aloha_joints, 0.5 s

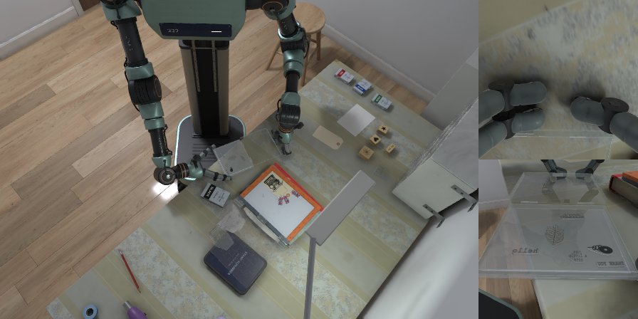R joints 28 -10 23 -122 89 136, 378 75 19, -39 87 -28, 90 43 7, 126, tips 0 -79 144, 12 92 138, -12 74 145. L joints -23 22 111 -160 86 30, 293 329 0, 0 0 -100, 92 38 0, 18, tips 0 18 129, 12 -17 130, -12 -17 130. Torso joints 779. Camera 1002 113 1242, -46 3 -89, 0 100 3
[-0.408, 0.389, 1.937, -2.791, 1.503, 0.530, 0.14, 0.000, 0.018, 0.129, 0.012, -0.017, 0.130, -0.012, -0.017, 0.130, 0.485, -0.174, 0.407, -2.126, 1.561, 2.374, 1.00, 0.000, -0.079, 0.144, 0.012, 0.092, 0.138, -0.012, 0.074, 0.145, 0.779]

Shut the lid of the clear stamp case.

[-0.408, 0.397, 1.958, -2.774, 1.516, 0.574, 0.14, 0.000, 0.019, 0.130, 0.012, -0.017, 0.130, -0.012, -0.016, 0.130, 0.485, -0.174, 0.406, -2.126, 1.561, 2.374, 1.00, 0.000, -0.079, 0.144, 0.012, 0.094, 0.136, -0.012, 0.072, 0.146, 0.779]
